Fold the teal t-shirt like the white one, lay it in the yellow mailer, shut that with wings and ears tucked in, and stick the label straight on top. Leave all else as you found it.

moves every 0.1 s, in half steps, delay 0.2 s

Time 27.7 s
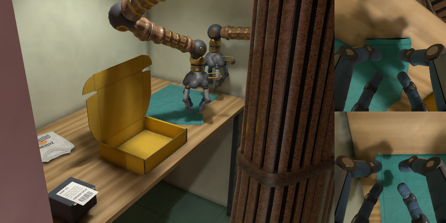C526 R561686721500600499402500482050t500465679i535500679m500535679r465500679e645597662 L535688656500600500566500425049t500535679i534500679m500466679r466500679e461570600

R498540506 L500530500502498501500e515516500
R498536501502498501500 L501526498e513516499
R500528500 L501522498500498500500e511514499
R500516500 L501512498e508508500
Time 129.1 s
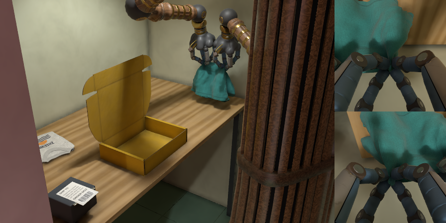C526 R575651701507593536483465592010t500486674i514499675m500515675r490499672e619623591 L550651717519594528404524485010t500515675i513500673m501486674r488500673e474561617

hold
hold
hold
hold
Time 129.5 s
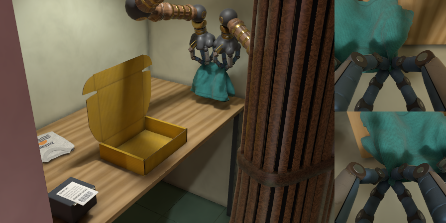C526 R575651701507593536483465592010t500486674i514499675m500515675r490499672e619623591 L550651717519594528404524485010t500515675i513500673m501486674r488500673e474561617

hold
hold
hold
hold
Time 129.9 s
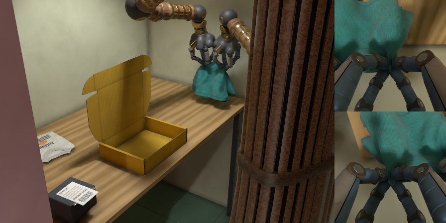C526 R575651701507593536483465592010t500486674i514499675m500515675r490499672e619623591 L550651717519594528404524485010t500515675i513500673m501486674r488500673e474561617

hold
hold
R500508494502500499500 L499506496
R498518491 L497516495502500501500
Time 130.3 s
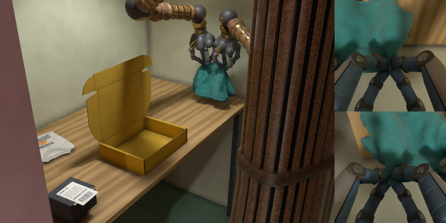C526 R575651701507593536483465592010t500486674i514499675m500515675r490499672e619623591 L550651717519594528404524485010t500515675i513500673m501486674r488500673e474561617

R497522489502500499500e562506532 L496522493504500499500
R497522489e582504549 L496522491
R501526488502500501500e576498548 L497524489502500499500
R494526484504500501500 L495526488504500499500
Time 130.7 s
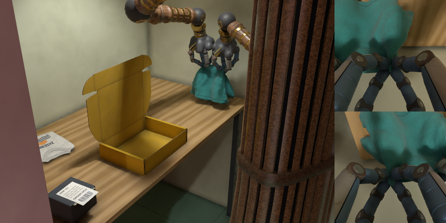C526 R574655700509592538483464592010t500486674i514499675m500515675r490499672e632624598 L549655716519593530404524485010t500515675i513500673m501486674r488500673e474564615

R497528482 L491526487
R491526481502500501500 L490522483504500499500
R489522478504500499500 L485522479505500497500
R486522475504500499500 L484522477505500497500e485514479
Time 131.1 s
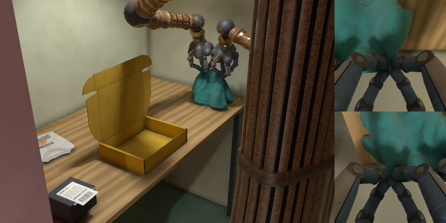C526 R572660698509591540483462591010t500486674i514499675m500515675r490499672e643623604 L548660715520593532404525486010t500515675i513500673m501486674r488500673e473567612

R485522473502500499500 L483522472504500499500
R484520469502502499500 L483520470504500499500
R482520466504502499500 L480522468504500499500
R480520468504500499500 L480520468504500499500
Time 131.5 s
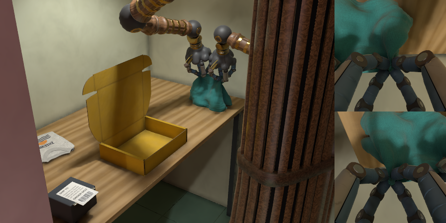C526 R569666692510590543484459590010t500486674i514499675m500515675r490499672e648623607 L544666709521591535405527487010t500515675i513500673m501486674r488500673e468572605

R480522468504500499500 L478522467505500497500
R480522466505500497500 L480522468505500497500
R480522466 L479524469504500499500
R480522468504502499500 L480522468504500499500
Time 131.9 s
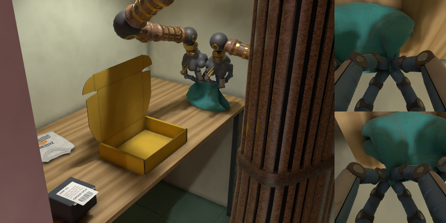C526 R564671686512588547483455588010t500486674i514499675m500515675r490499672e649622607 L540671702523589539405529488010t500515675i513500673m501486674r488500673e463576596

R484524469504502499500 L480524468504500499500
R482522466504500499500 L480524468505500497500
R482520468504500499500e483504485 L479522469505500497500e484510467
R480522468504502499500 L480522468504500499500
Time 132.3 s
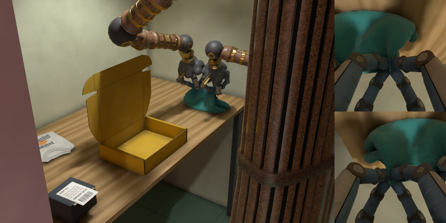C526 R560676679513586549483453587010t500486674i514499675m500515675r490499672e648622607 L535676696524588542405531489010t500515675i513500673m501486674r488500673e459581587

R480520468504502499500 L479520469504500499500
R482520468505500497500 L481520470504500499500
R484518469 L481518470504500499500
R484518469502500499500 L481518470504500499500
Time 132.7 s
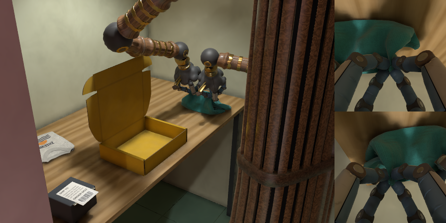C526 R556680673514584552484450585010t500486674i514499675m500515675r490499672e646623605 L531680690525586544406532490010t500515675i513500673m501486674r488500673e457583581

R483516470504502499500 L481518470504500499500
R483516470504502499500 L483516472
R485516471504500499500 L483516472502500499500
R485516473502500499500 L484514475504500499500
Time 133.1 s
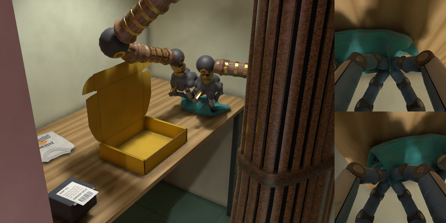C526 R551685667516582555483448584010t500486674i514499675m500515675r490499672e641624602 L526685683526584547406533492010t500515675i513500673m501486674r488500673e454586571

R487512473502502499500 L484514475504500499500
R488510476502502499500 L486512475
R487510478504500499500 L487510478502500499500
R489510478 L489508480
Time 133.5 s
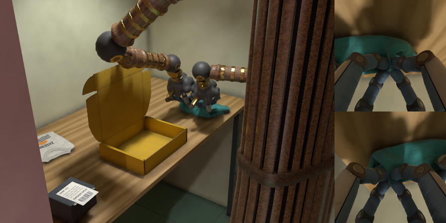C526 R548688661517581556483446582010t500486674i514499675m500515675r490499672e637624600 L523688678527583549406535493010t500515675i513500673m501486674r488500673e452587564

R491508481502500501500e488500497 L491508481502500499500
R494508484e490500499 L492508483
R497504489e492500498 L496504491502500501500
hold
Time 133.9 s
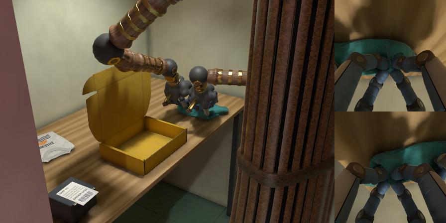C526 R545690657517580558483444581010t500486674i514499675m500515675r490499672e635624599 L520690674528582551407536493010t500515675i513500673m501486674r488500673e451587559

R502498499500500500500
hold
hold
R500500494499500502500 L499500496499500502500
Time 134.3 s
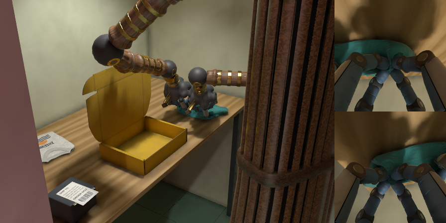C526 R545690657517580558483444581010t500486674i514499675m500515675r490499672e635624599 L520690674528581551407536493010t500515675i513500673m501486674r488500673e451588558

R496502491499500504500 L494502492497500503500
R493502488496498505500 L491502487495500505500
R492502485494498507500 L491502487494500507500
R492504483494498507500 L489504487496498507500
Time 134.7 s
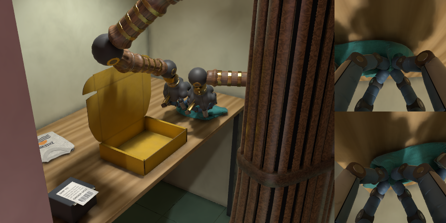C526 R543691655515581557484445582010t500486674i514499675m500515675r490499672e635624599 L519691672526583549406534493010t500515675i513500673m501486674r488500673e450587558

R490504483496498507500 L488504484496498507500
R490504483496498507500 L488504484494500507500
R490504483495500505500 L487504486494500507500
R493502488495500505500 L491504487
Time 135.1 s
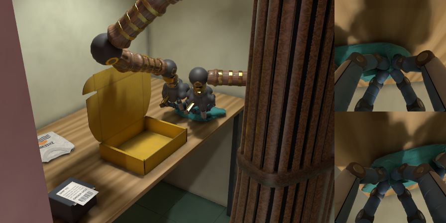C526 R540692652510583554485447584010t500486674i514499675m500515675r490499672e636624600 L516692669522586546405529491010t500515675i513500673m501486674r488500673e449586558

R494502490496498505500 L494502490497498503500
R500502494 L497500495497500503500
L501498498
R502498499
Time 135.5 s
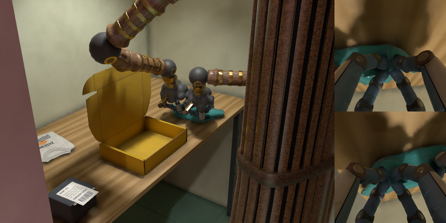C526 R538693650508585552486449585010t500486674i515499675m500515675r490499672e636624600 L514693667519588544404526490010t500515675i513500673m501486674r488500673e449585558

hold
R503498497t500516490m500474482 Lt500484490m499525483r523500484
R508496494t500509494i482501488m500482488r513501491 L498498501t500490494i484500490m499517489r515500490
R512496493t500497500i499501498m500499498r496501501 L497496503t500502500i501500500m499500499r498500500
R510496494t500488504i512501504m500511504r483501506 L497496503t500511504i513501505m499488504r485500505
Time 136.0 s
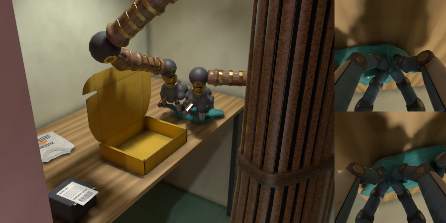C526 R538693650508585552486449585010t500486674i515499675m500515675r490499672e637624600 L514693667519588544404526490010t500515675i513500673m501486674r488500673e448585558

Rt500486504i513501504m499513504r481502507 Lt500513504i515501505m499486505r483500506
Rt500488504i513501504m499513504r483501506 Lt500512504i515501505m499485505r484499506
Rt500496501i507500502m500507502r493500502 Lt500504501i507500502m500493502r493500502
Ri502500501m500502501 Li502500500m500498500r499500500
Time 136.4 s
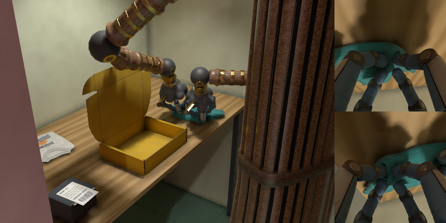C526 R540693649508585552486449585027t500476677i523500677m500523677r478500676e638624602 L513693667519588544404526490027t500524678i522500677m500478677r478500677e448584558

Rt500501500i499500500m500499500r501500500 Li499500500m500501500
Lt500499500r501500500
Lm500501500
R504500501 L504498499
Rm500499500
R504498501 L504498499
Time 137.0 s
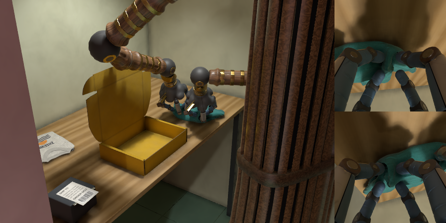C526 R540693649508585552486449585037t500472679i528500679m500529679r472500679e638624602 L513693667519588544404526490037t500528679i528500679m500472679r472500679e448585558

hold
hold
hold
R502492494496500501500t500495500i505500500m500505500r495500500 L500492494498500501500t500505500i505500500m500496500r495500500
R499484487492498500500 L499482489495498503500
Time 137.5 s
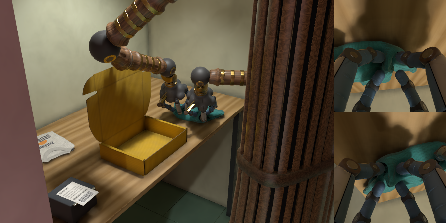C526 R540693649508585552486449585036t500472679i528500679m500528679r472500679e638624602 L513693667519588544404526490036t500528679i528500679m500472679r472500679e448585558

R498478485492496500500t500496500 L497476487493498504500i504500500m500496500
R498476485489494501500 L495474486490500506500
R499474487487494501500 L495472488488500505500
R501472488485496500500 L499470489489500503500
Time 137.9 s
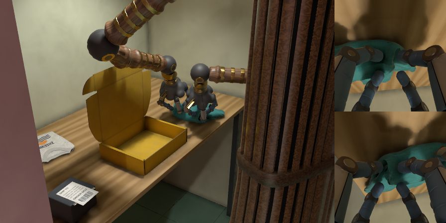C526 R539689646506588547484454587045t500467679i533500679m500532679r468500679e639624603 L512689665517590540403523488045t500532679i532500679m500468679r468500679e446582559

R503468490485496500500 L500466494488500505500
R506466493485494500500 L501464496488500505500
R509466496485492500500e503500497 L504462501486500506500
R511466497484494500500 L503462503486500506500
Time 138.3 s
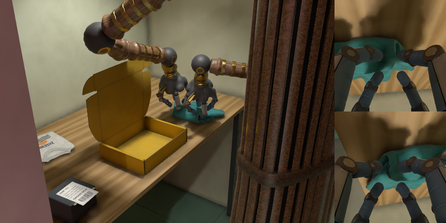C526 R539683644504592538480464591046t500467679i533500679m500533679r467500679e639624603 L511682663513594532403519486046t500533679i533500679m500468679r467500679e443576564

R511464499483494502500 L505462504486500506500
R511464499484494500500 L505460504486498506500
R513464499484494500500 L505460504486498506500
R513462499484494500500 L505460505486500505500
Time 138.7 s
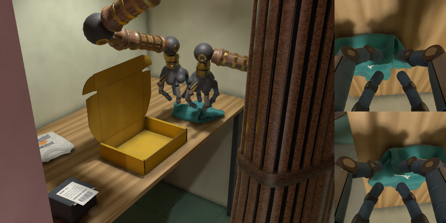C526 R540676643502596527476475594046t500467679i533500679m500533679r467500679e640624603 L511675663509597523402513484046t500533679i533500679m500468679r467500679e442570573

R514464502485492500500 L506462508486500505500
R515466504485494500500 L508462510486500505500
R517468507485494500500 L509464513488500505500
R516468509485494500500 L506466514488500505500e512472547
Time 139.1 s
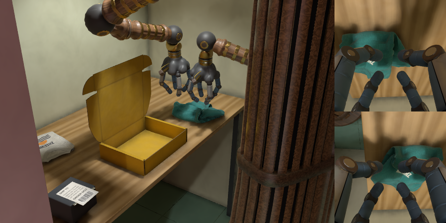C526 R543668643501599515471486595046t500467679i533500679m500533679r467500679e639624602 L512666664505599513402507483046t500533679i533500679m500468679r467500679e443564582

R518470509487496501500 L509468513490500506500e514474547
R519476507490496499500 L509470513490500506500
R520488501492496498500e495500503 L508478510
R517494498494498498500e514496531 L506486508496498501500
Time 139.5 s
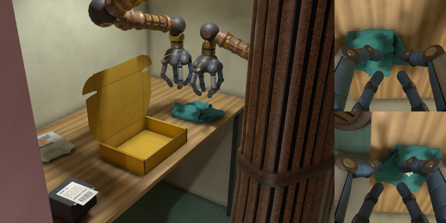C526 R546661645500600505467496594046t500467679i533500679m500533679r467500679e636624600 L513659667501600505402502482046t500533679i533500679m500468679r467500679e446559591

R512492503496500499500e519492553 L505490505496498501500
R502484507496500501500e510490555 L505488505498500501500
R498486506e503494534 L503492503
L502498501499500502500
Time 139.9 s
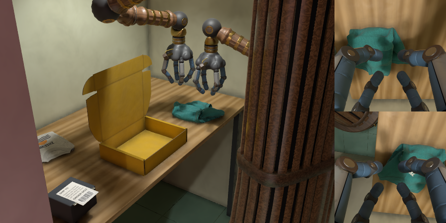C526 R549659645501600500465500594046t500467679i533500679m500533679r467500679e640622610 L514656669500600501402500481046t500533679i533500679m500468679r467500679e447557594

hold
L501498496500500500500
hold
hold
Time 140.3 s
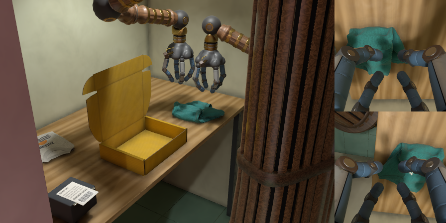C526 R548658646500600499465501594046t500467679i533500679m500533679r467500679e640622612 L514656669499600500402499481046t500533679i533500679m500468679r467500679e447557594

R511506507 L513502512
R518512517 L524508525
R525516523500502500500 L532512534
R527518524500504500500 L536514537
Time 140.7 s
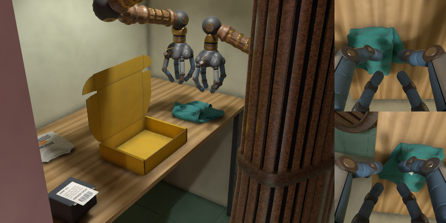C526 R549659647500600500465501594046t500467679i533500679m500533679r467500679e642622613 L515656671500600500402500481046t500533679i533500679m500468679r467500679e450558597

R526522526501504502500 L537518537
R528526526501504502500 L537522537e545508541
R528528526500504500500 L537524539
R526530526500504500500 L537526539
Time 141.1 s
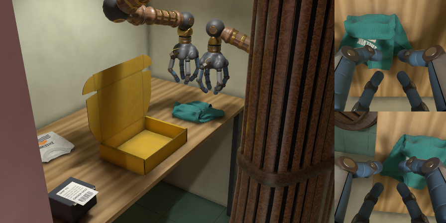C526 R554664653500600500468500595046t500467679i533500679m500533679r467500679e649621616 L523660679500600500402500481046t500533679i533500679m500468679r467500679e459560605

R524532525500506500500 L537532537
R523534523500506500500 L534536534
R520536518500504500500 L531540529
R519538515502504501500 L528540526
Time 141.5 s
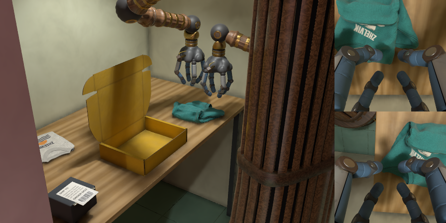C526 R559670658500600500471500596046t500467679i533500679m500533679r467500679e653620617 L530666687500600500402500481046t500533679i533500679m500468679r467500679e467563611

R514540510502504501500 L524540519
R511540507500506500500 L519542515e541514517
R505538504 L515542512
R505540504500504500500 L511544507
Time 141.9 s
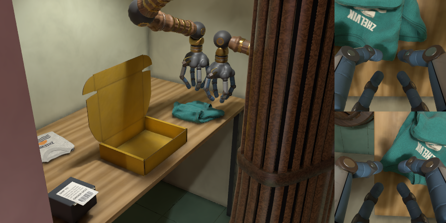C526 R563679662500600500474500597046t500467679i533500679m500533679r467500679e657619618 L536675694500600499402499481046t500533679i533500679m500468679r467500679e478567616

R506540502502504501500 L509544505
R504540501502504501500 L508546502
R502538499500504500500 L506544502500500500500
R501534498499504502500 L506542502
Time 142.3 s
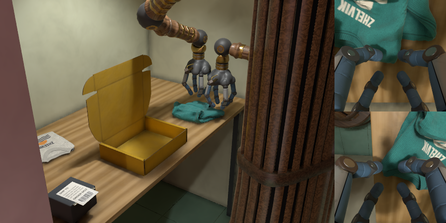C526 R564688664500600500477500597046t500467679i533500679m500533679r467500679e658619617 L539685696500600500402500481046t500533679i533500679m500468679r467500679e486571618

R501530498501504502500 L504538501
R502524499 L501532496
R501514498 L501516496
L499504496
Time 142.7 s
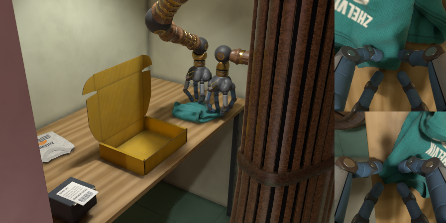C526 R565697664499600500481500598046t500467679i533500679m500533679r467500679e658619617 L540696697500600499402499481046t500533679i533500679m500468679r467500679e494576618

hold
L499498498
hold
hold
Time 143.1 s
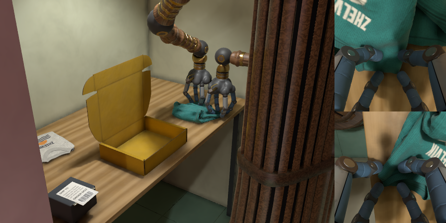C526 R565698664499600501481499598046t500467679i533500679m500533679r467500679e658619617 L540698697500600500402500481046t500533679i533500679m500468679r467500679e495577618

R499498496i500499500 L499498496
R497498495 L497498495
Le501494504
hold
hold
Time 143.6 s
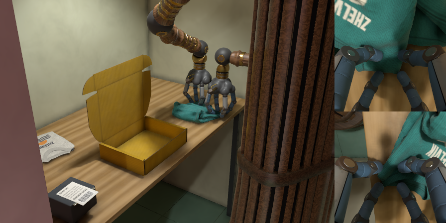C526 R564698664499600501481499598046t500467679i533500679m500533679r467500679e658619617 L540698697500600500402500481046t500533679i533500679m500468679r467500679e494577618

hold
R501500498
R501502498 L499502498
R499504498i501500500 L499504498
R499506496 L501504498
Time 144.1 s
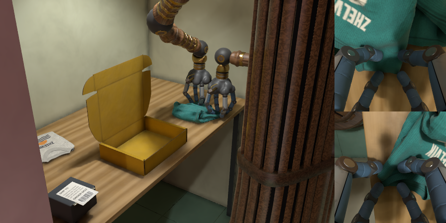C526 R564698664499600501481499598046t500467679i532500679m500533679r467500679e658619617 L540698697500600500402499481046t500533679i533500679m500468679r467500679e494576618

L501504498
R501504498 L499504498
Ri502500501 L499504498
L499504498
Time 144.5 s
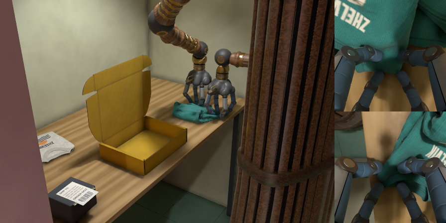C526 R564699664499600501481499598046t500467679i532500678m500533679r467500679e658619617 L540699697500600499402499481046t500533679i533500679m500468679r467500679e495577618

Ri502500502 L499504496
R501502498i503500502
L501502498i501500500
R501504498
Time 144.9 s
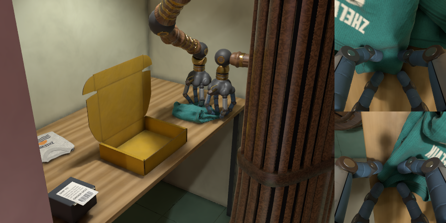C526 R564699664499600501481499598046t500467679i532500678m500533679r467500679e658619617 L540700697500600499402500481045t500532679i532500679m500468679r467500679e496577618

L499502498
Ri504500502 L499504498t500501500
hold
Ri505500503
Li502500501
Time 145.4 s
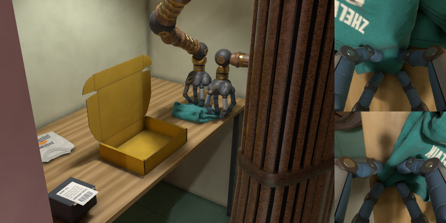C526 R564699664499600501481499598046t500467679i531500678m500533679r467500679e658619617 L540700697500600499402499481045t500532678i532500678m500468679r467500679e496577618

hold
Lt500501501i502500502
Ri506499503
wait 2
Ri506500503
Rt500502499i499500500m500497499r503500499 Lt500497499i496500499m500504498r504500498
Rt500507497i490500496m500489495r511500495 Lt500491496i487500494m500513494r513500494
Rt500502499i497500499m500496498r504500498 Lt500485493i479500490m500521490r521500490
Rt500507498i490500496m500489496r510500496 Lt500486493i480500489m500520490r520500490
Rt500510495i485500493m500485493r514500493 Lt500492497i488500495m500511495r512500495
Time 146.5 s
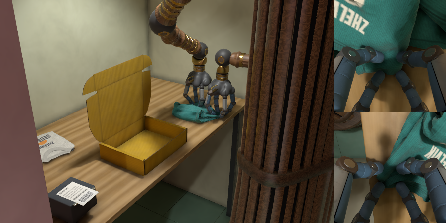C526 R564700664499600501481499598035t500472677i526500676m500526676r474500676e658619617 L540701697500600499402499481027t500524675i522500674m500478674r478500674e497578618

Rt500512495i483500492m500484492r516500493 L501500498t500499500i497500499m500502500r502500500
R501502496t500507497i490500495m500490495r509500496 Lt500503503i501499502m500497503r497499503
Rt500499502i501500502m500501502r499500502 L499502498t500504503i504499503m500495504r495499504
Rt500495503i505500504m500505504r495500504 L499502498t500505503i505499504m500494504r494500504
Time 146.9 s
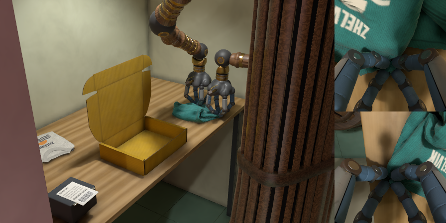C526 R564700664499600501481499598013t500481673i514500671m500514671r486500671e658619617 L540701697500600499402500481015t500519673i516501672m500485672r484501672e496578618

R501502498t500495503i506500504m500506504r494500504 L499504496i505500503m500494503r495500503
Rt500496503i506500504m500506504r494500504 Lt500504503i505500503m500495503r496500502
R499502498t500497502i506500504m500505503r495500503 Lt500504503i505500503m500496502r496500502
R499502498i506500504m500505503r496500503 Lt500505503i506500503m500496502
